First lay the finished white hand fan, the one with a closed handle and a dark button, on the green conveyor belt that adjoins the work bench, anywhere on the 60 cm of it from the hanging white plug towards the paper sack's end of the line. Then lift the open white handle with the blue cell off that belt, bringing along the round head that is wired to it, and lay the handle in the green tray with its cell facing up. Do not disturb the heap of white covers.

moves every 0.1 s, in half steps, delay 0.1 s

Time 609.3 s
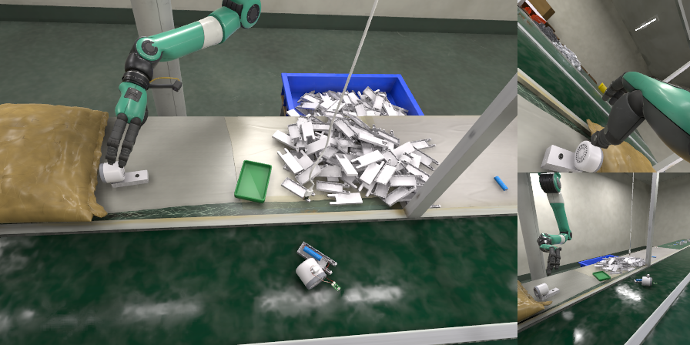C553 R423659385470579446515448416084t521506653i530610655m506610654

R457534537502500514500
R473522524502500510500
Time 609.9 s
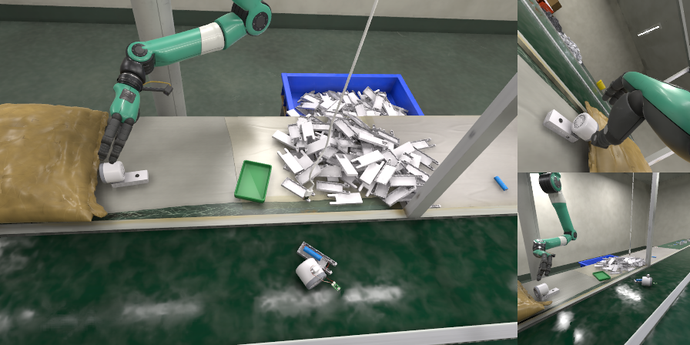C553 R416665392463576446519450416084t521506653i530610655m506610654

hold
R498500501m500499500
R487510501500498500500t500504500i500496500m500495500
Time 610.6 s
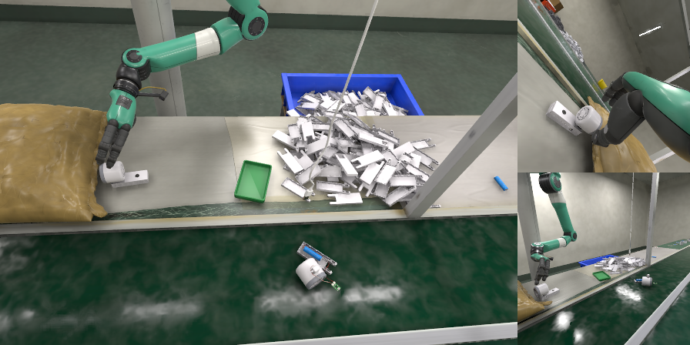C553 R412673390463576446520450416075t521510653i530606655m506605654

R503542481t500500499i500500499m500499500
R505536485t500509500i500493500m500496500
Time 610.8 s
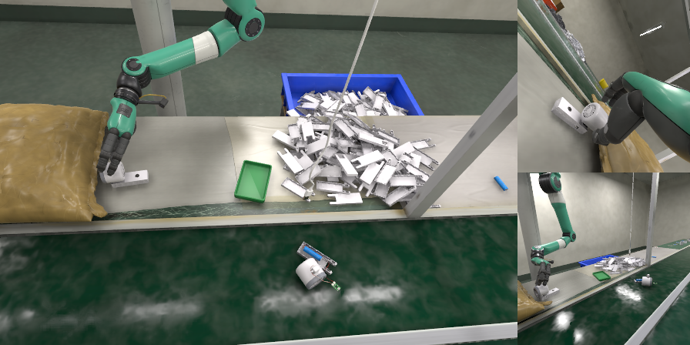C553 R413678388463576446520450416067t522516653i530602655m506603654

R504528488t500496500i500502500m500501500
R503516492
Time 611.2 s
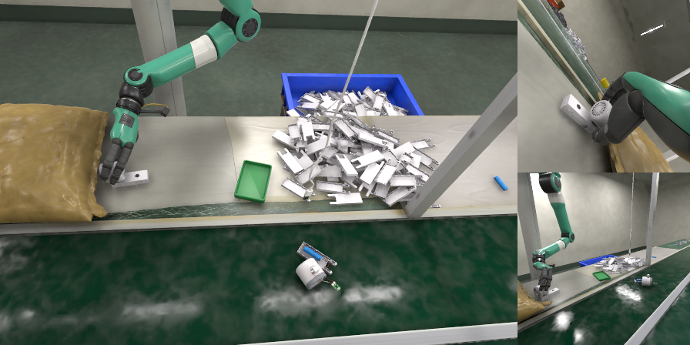C553 R413682386463576446520450416071t521512653i530604655m506604654

hold
Rt500503500i500497500m500497500
Rt500509500i500492500m500492500
Rt500512500i500488500m500488500
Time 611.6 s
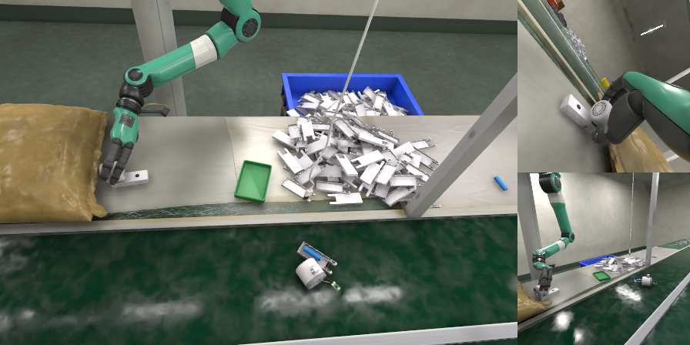C553 R413682386463576446520450416069t521513653i530603655m506602654

Rt500511500i500489500m500489500
Rt500503500i500497500m500499500
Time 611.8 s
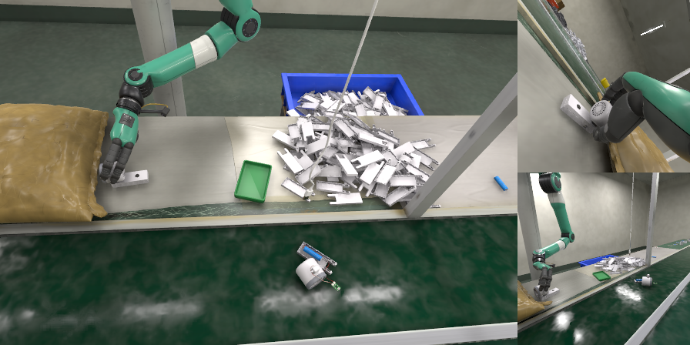C553 R413682386463576446520450416053t521521653i530595655m506595654

Rt501509498i500496499m500498499
Rt501517497i500491498m500496498
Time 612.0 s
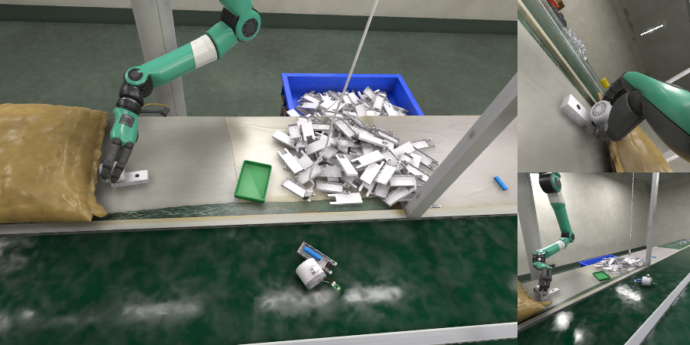C553 R413682386463576446520450416052t521521654i530594655m506594655

Rt501517497
R500500500t501518497i500488498m500492499
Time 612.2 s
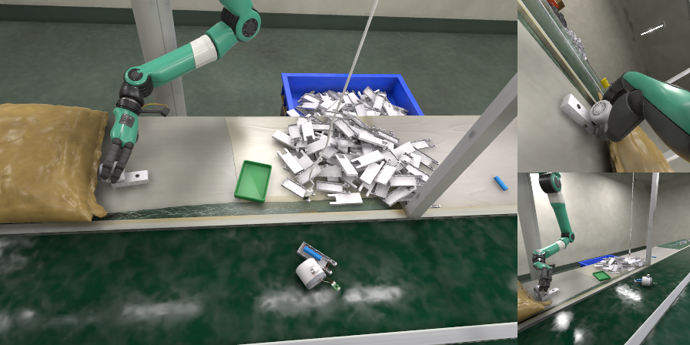C553 R413682386463576446520450416050t522523653i530593654m506594654

hold
hold
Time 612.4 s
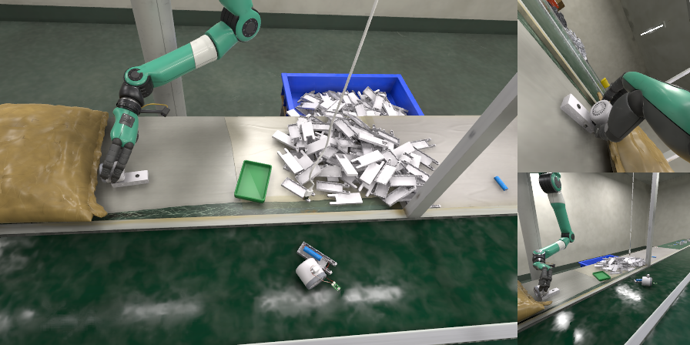C553 R413682386463576446520450416049t522523653i530593654m506594654

hold
R506478493500498500500
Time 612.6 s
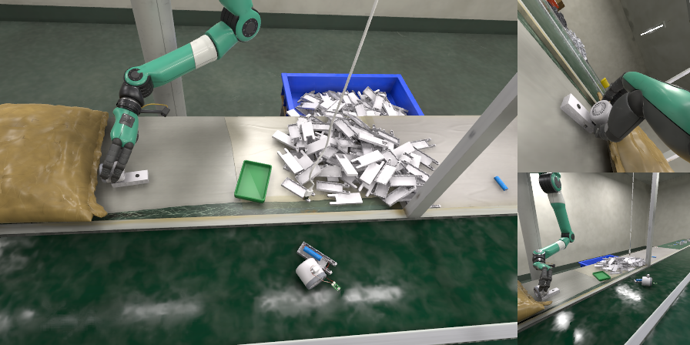C553 R413682386463576446520450416049t522523653i530592654m506593654

R512454482500494500500
R522440465500492500500
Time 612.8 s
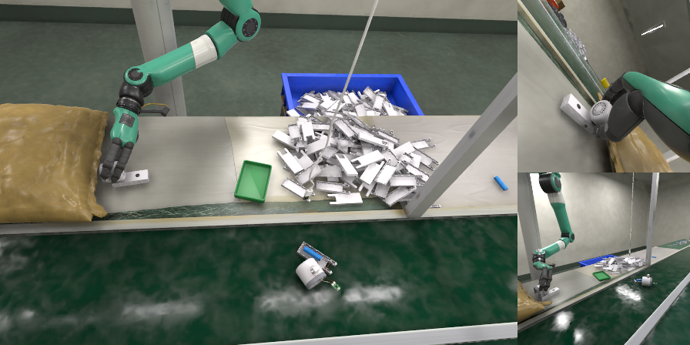C553 R414678385464576445521450416049t522523653i530592654m506593655

R532436448500490500500
R545450431500488500500
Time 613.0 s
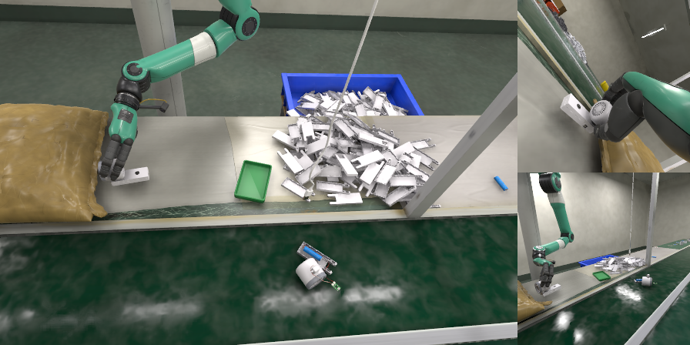C553 R417672380466576445524450417049t522523653i530592654m506593655

R551468420499486498500
R558482415499484498500
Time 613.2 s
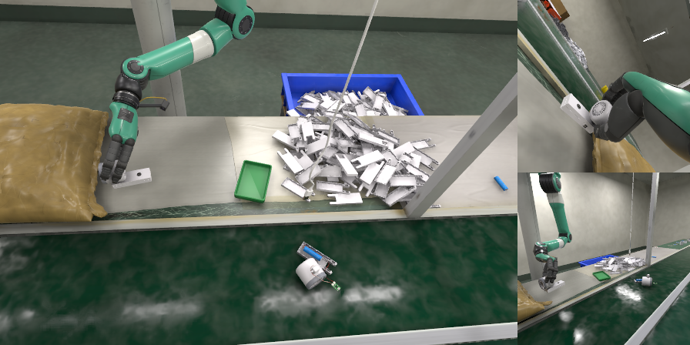C553 R422667372468576443528451418049t522523653i530592654m506593655

R560492416499484498500
R562498415497486499500
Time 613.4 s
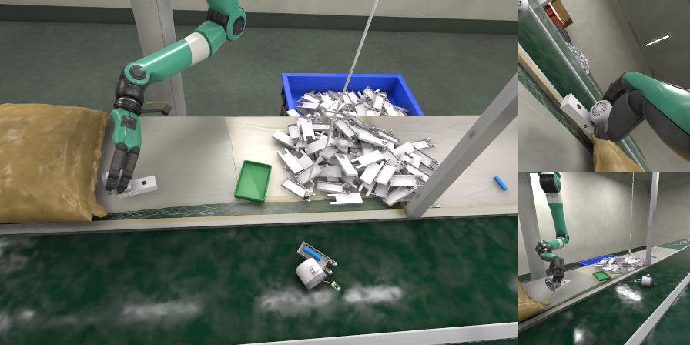C553 R428666363472576442532451419049t522523653i530592654m506593655

R562500415498486501500
R563500417500486500500
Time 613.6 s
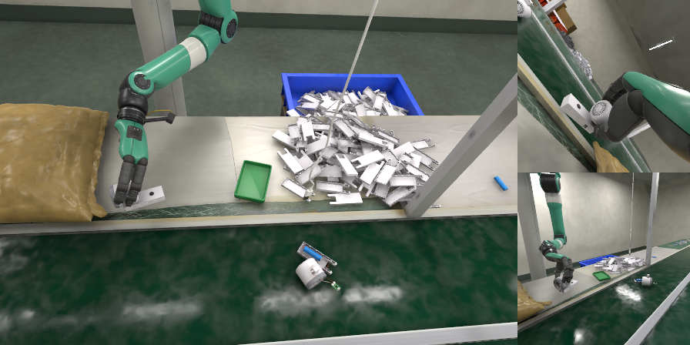C553 R435666354474576440536450421049t522523653i530592654m506593655

R563502417499486498500
R563506417497488499500
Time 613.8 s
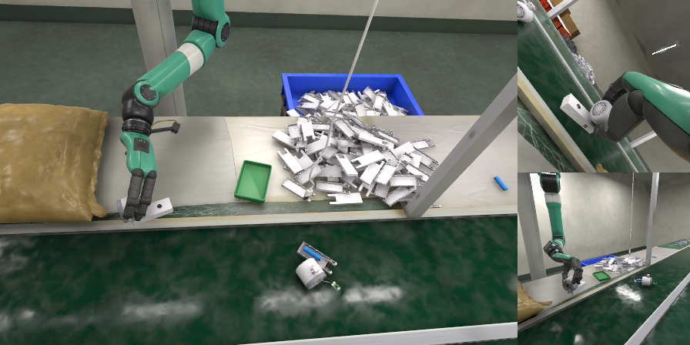C553 R442666345477576440540451423049t522523653i530592654m506593655

R562512420497490499500
R562526424497492499500t500519497
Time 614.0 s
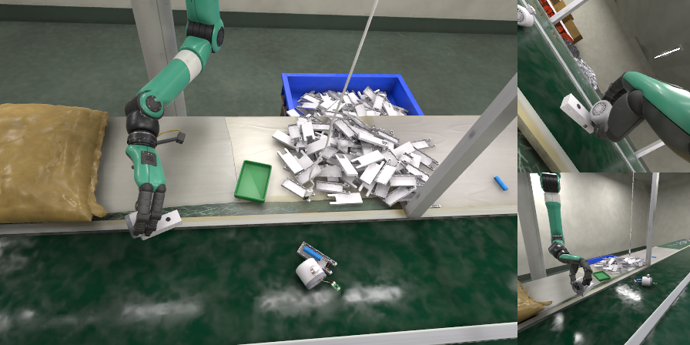C553 R449667335479576438543450425049t522523653i530592654m506593655

R558542432499494498500
R546552448
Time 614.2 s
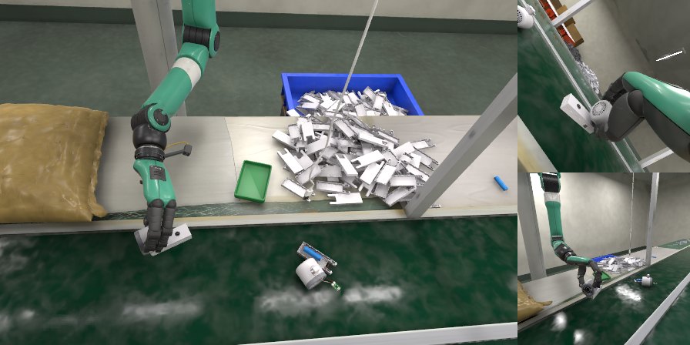C553 R456670327481575437544450426049t522523653i530592654m506593655

R533556465
R522546480500500500500
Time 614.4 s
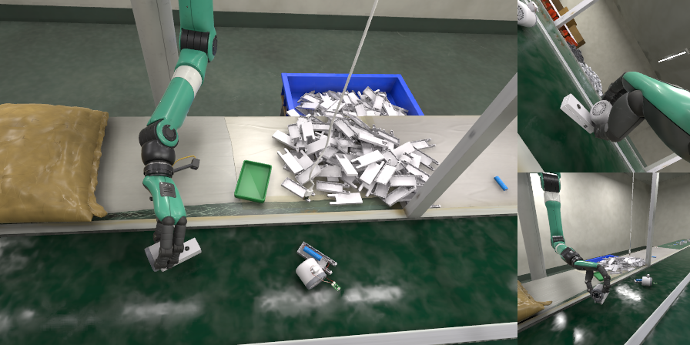C553 R460676322482576437545450426049t522523653i530592654m506593655

R513532490
R505516496
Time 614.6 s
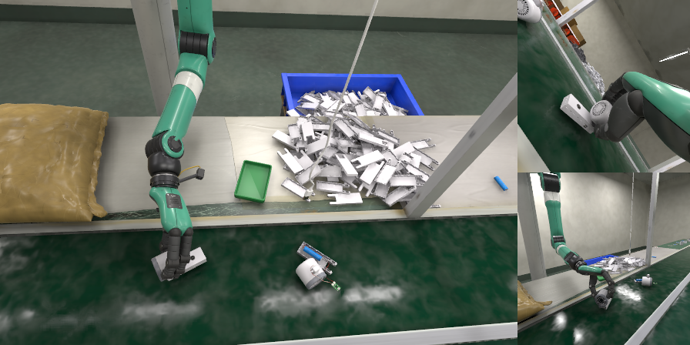C553 R463681320481576437545450426049t522523653i530592654m506593655

R500506500
R499502503502500499500
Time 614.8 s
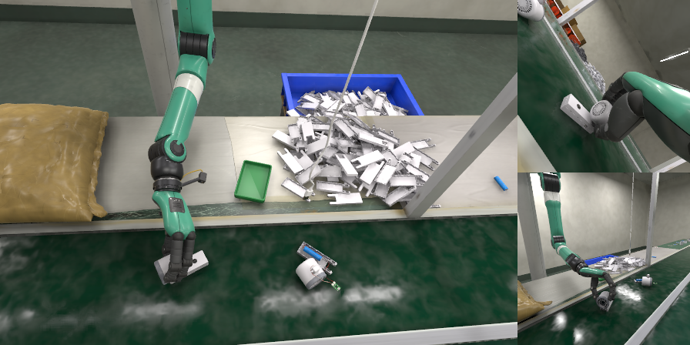C553 R463682320481575437545450426049t522523653i530592654m506593655

R500500500
hold
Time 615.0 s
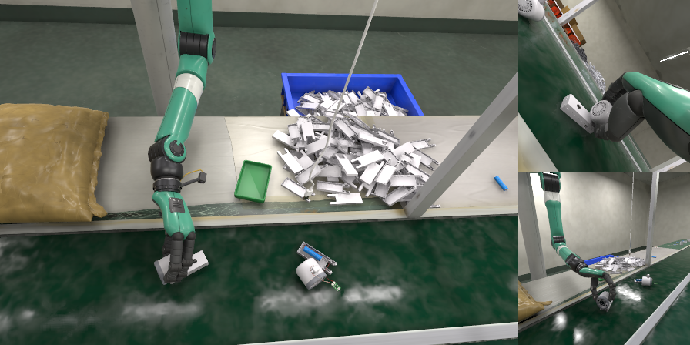C553 R463682320481576438545450426049t521523653i530592654m506593655

R500500500
Rt500514498i500492499m501494499
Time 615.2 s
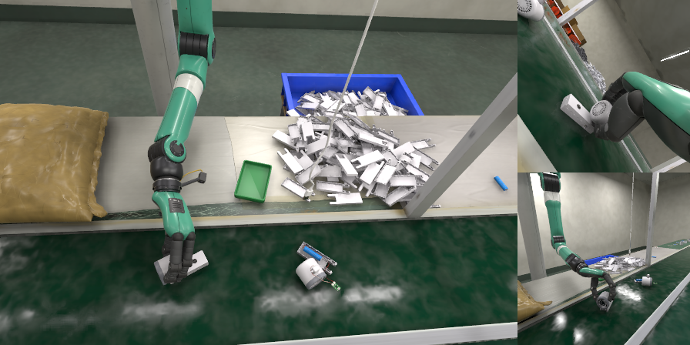C553 R463682320481576438545450426049t521523653i530592654m506593655

Rt500505500i500497500m500498500
Rt500499500i500501500m500501500
Rt500499500i500501500
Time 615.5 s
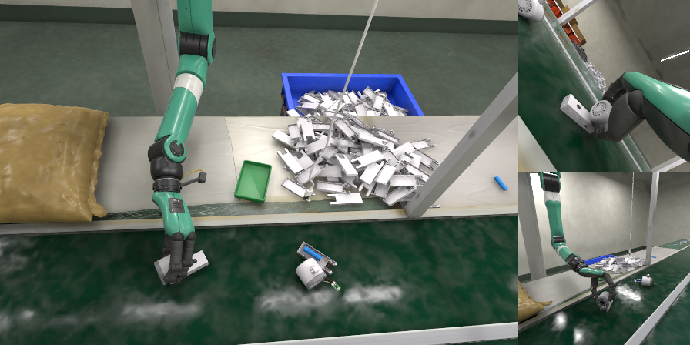C553 R463682320481576438545450426051t521522653i530593655m506594655

Rt500499500i500502500m500502500
Rt500498500i500502500m500503500
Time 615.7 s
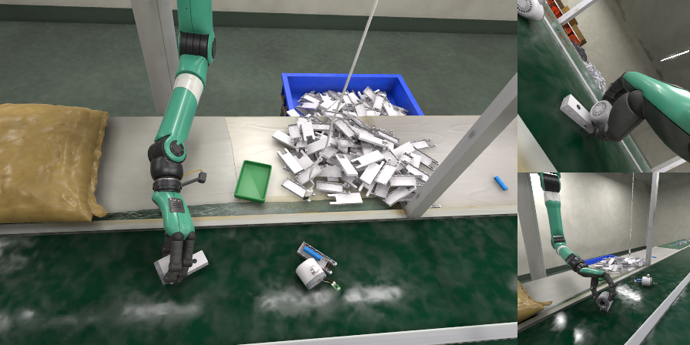C553 R463682320481576438545450426053t521521653i530594655m506595655

Rt500494500i500506500m500506500
Rt500492500i500508500m500507500
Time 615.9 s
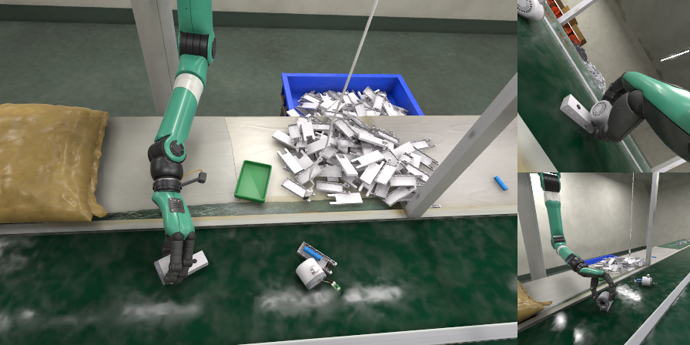C553 R463682320481576438545450426058t521519654i530596655m506598655

Rt500494500
hold
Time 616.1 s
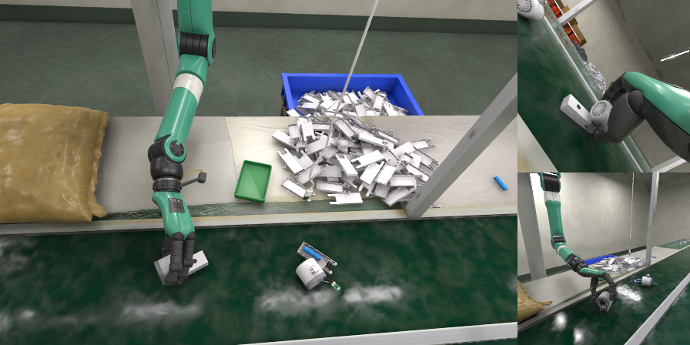C553 R463682320481576438545450426068t521514654i530602655m506602655

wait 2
R499496503
R495480509
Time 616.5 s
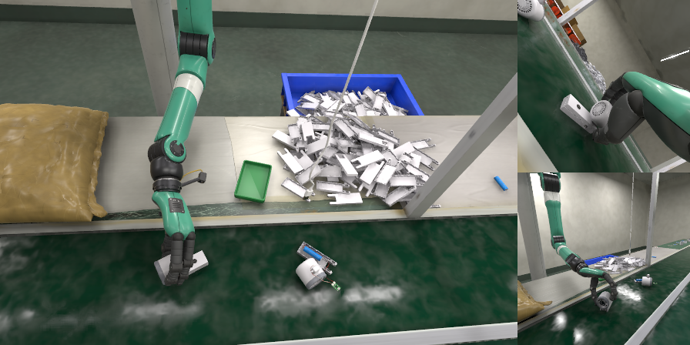C553 R463682320482576438545450426069t521513654i530603655m506603655

R490462517
R484446524
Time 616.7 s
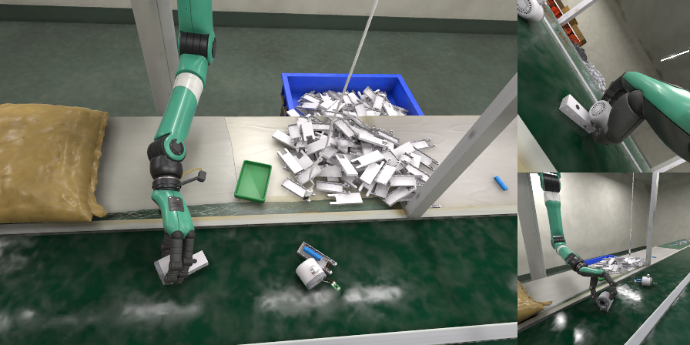C553 R462679321481576438545450426069t521513654i530603655m506603655

R482438529
R485446526
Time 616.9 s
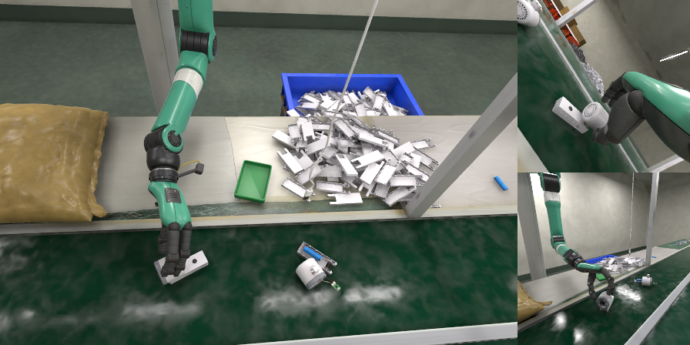C553 R460673324482576438545450426069t521513654i530603655m506603655

R490460517
R494480507
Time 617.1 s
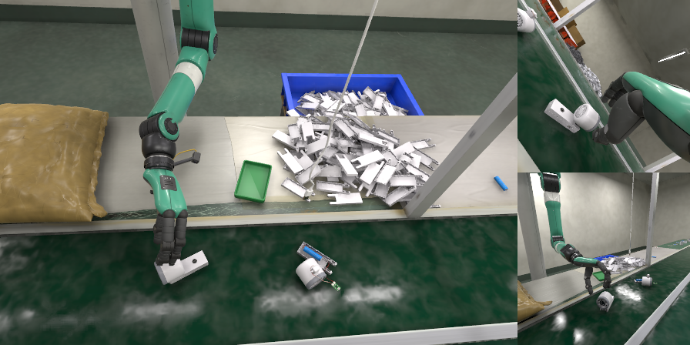C553 R459667327482576438545450426069t521513654i530603655m506603655

hold
R500500500
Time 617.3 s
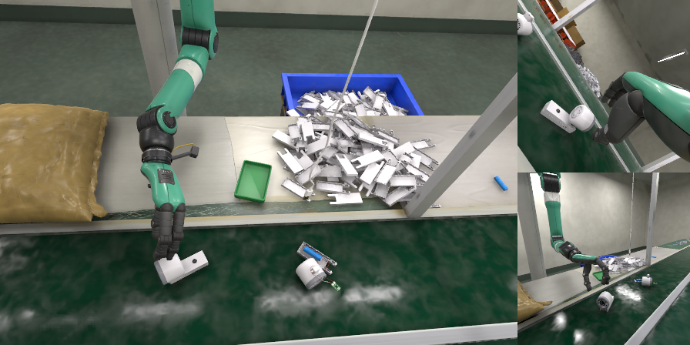C553 R458666328482576438545450426069t521513654i530603655m506603655

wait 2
Rt500497500i499504501m500494498
Rt500489501i496513501m500477487
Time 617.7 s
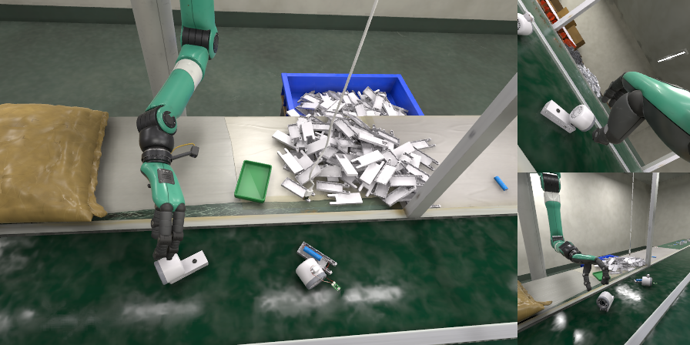C553 R458666327482576438545450426069t521513654i530603655m506603655

Rt500481500i493517500m501461466
Rt501481499i493521497m502461452
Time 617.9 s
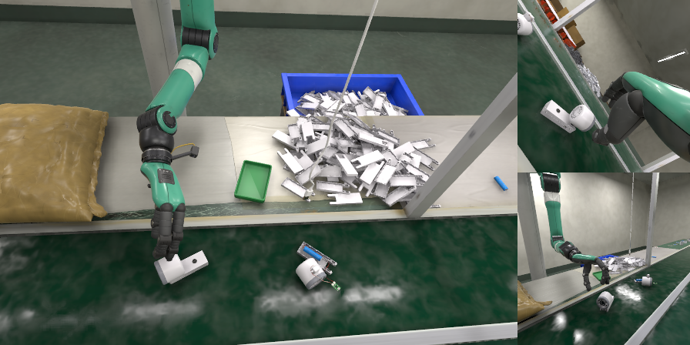C553 R458666327481576438545450426073t521506654i528612656m505586646

Rt500484497m504477455
Rt500491498m502491474
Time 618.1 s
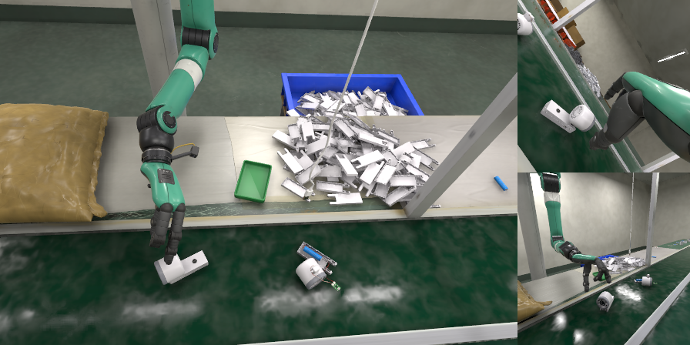C553 R458666328481576438545450426078t522493653i523625654m508559612

hold
Rm500499496
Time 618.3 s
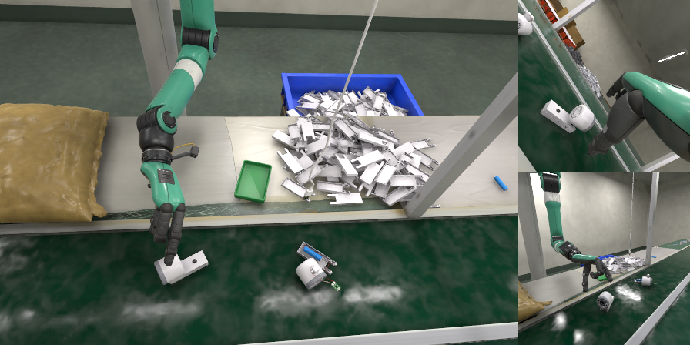C553 R458666328481576438545450426084t521487652i522629653m509555596

hold
Rm500500498
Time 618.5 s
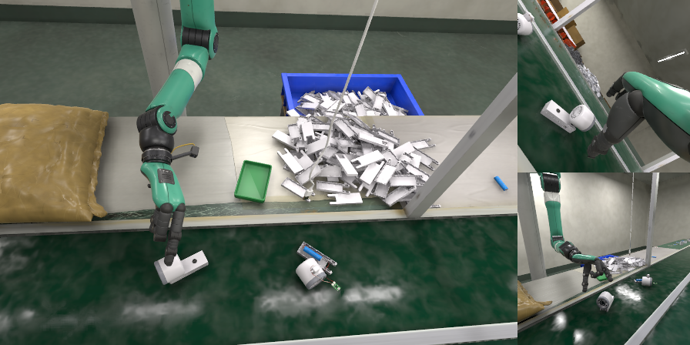C553 R458666328481576438545450426085t521486652i522629653m509554594

hold
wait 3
R517500504499504492500t500508502i499490502
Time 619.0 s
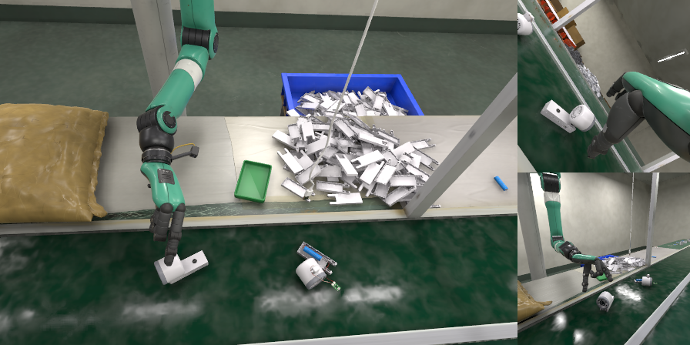C553 R458666327481576438545450426085t521486652i522629653m509554593

R538500508499506483500t500514502i499484502
R555502512498508475500t500516501i500483501
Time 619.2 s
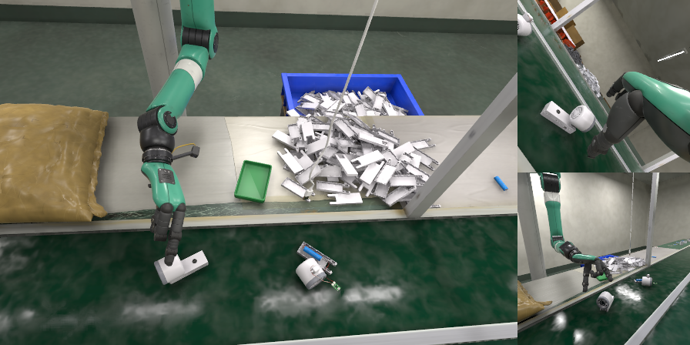C553 R461666328484577438541448425078t521490653i521623654m509554593

R564504512500510470500t500511500i500488500
R570506512501510465500t500509500i500489497
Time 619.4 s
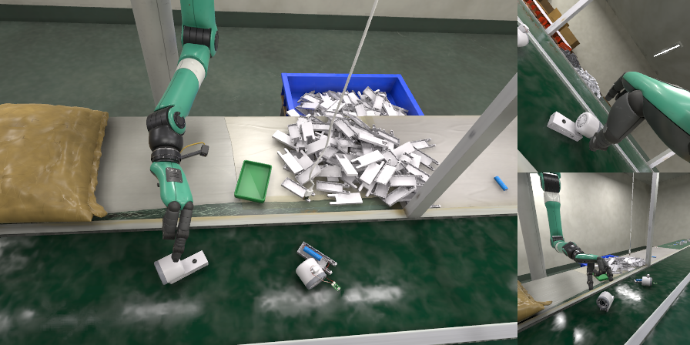C553 R468666329489578438533444424061t521501654i521612655m509554593

R570506512502510464500t500509499i501487489
R569508515504508464500t501511493i503487483
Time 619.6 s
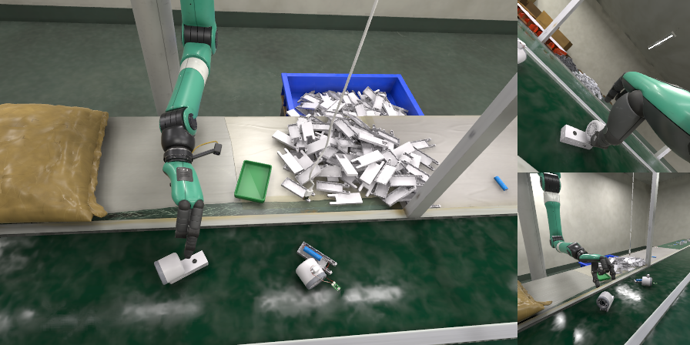C553 R476667331497579439522441422053t521506654i521604653m509554593

R570508512504508464500t501511489i503491485
R569512510507508465500t502510485i501497492
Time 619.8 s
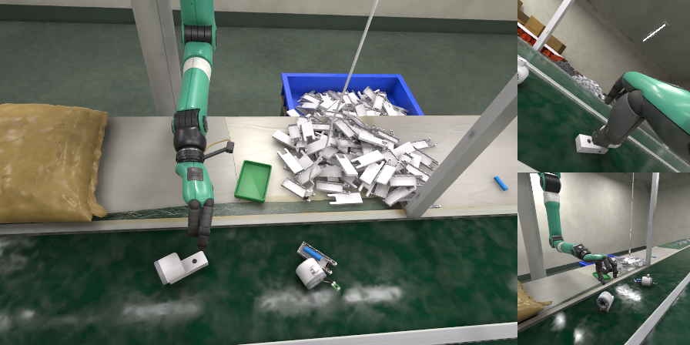C553 R483668332506580440511440421039t522514650i524594640m509554593

R569514510509508464500i500499497
R567518511511508463500t501505491
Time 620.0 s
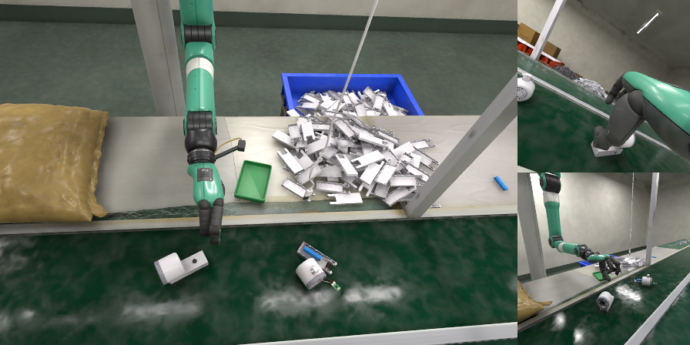C553 R491669333514580442501441419032t524521640i524592636m509554593

R568520508511508465500t500503499i501498499
R570522507514508466500t500501498i500500499
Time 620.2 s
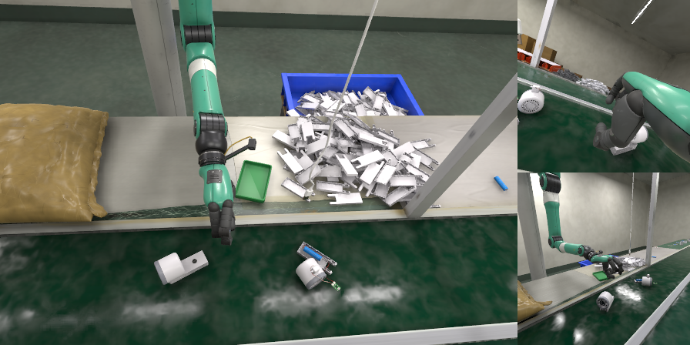C553 R499671334523580445490445417030t524523636i524592635m509554593

R573524509517508467500t500501500i500497499
R573526509519510468500t500500497i499501500
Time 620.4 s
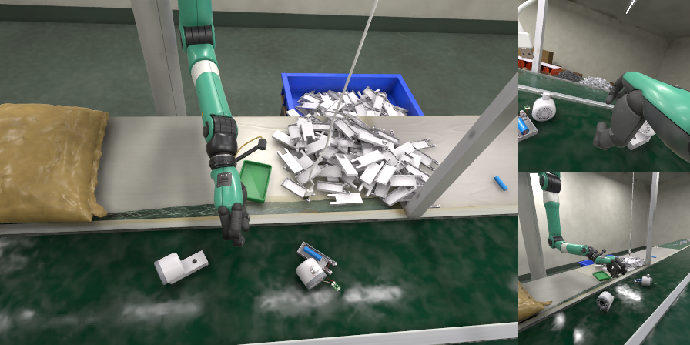C553 R507674335532579448481451415028t524524636i525591635m509554593

R575526508519512468500i500501501
R577528507521514472500
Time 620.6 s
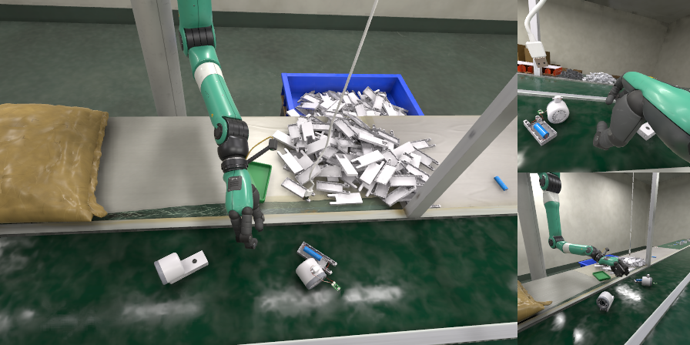C553 R516677336539579452472460413028t524524634i525591635m509554593

R577528507522514474500
R571528505520512476500
